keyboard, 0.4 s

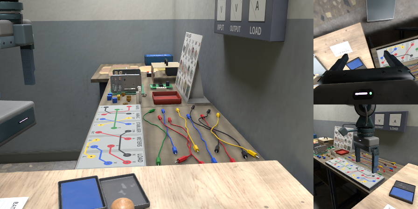R -279 119 593, 0 100 0, 14 0 99, 110. Base. Camera 354, 0 26 96, 100 1 0

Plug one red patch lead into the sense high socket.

B 62 0 0.0
